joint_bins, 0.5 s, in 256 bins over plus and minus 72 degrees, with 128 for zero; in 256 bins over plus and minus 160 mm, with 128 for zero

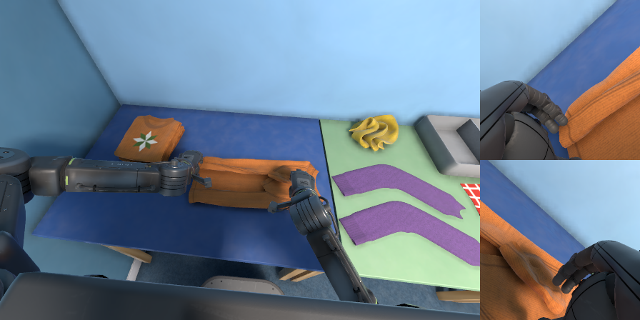R joints -9 16 -27 128 -23 -69 40, 433 -135 824, 30 -3 -95, 95 -11 30, 36, tips 13 15 104, 18 64 105, 3 64 105, -11 64 102, -23 65 91. L joints 66 53 -105 120 6 -67 98, 480 176 819, 20 0 -98, -98 -3 -20, 36, tips 13 -15 104, 18 -64 105, 4 -64 105, -11 -64 102, -23 -66 92. Torso joints 720. Base. Head 5 54. Camera 125 6 1380, 58 5 -81, 8 -100 0

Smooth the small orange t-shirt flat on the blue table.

138 136 133 137 156 113 114 117 128 128 128 128 128 128 128 128 128 128 128 128 128 128 128 139 133 128 134 145 131 118 113 128 128 128 128 128 128 128 128 128 128 128 128 128 128 128 127 128 128 128 128 128
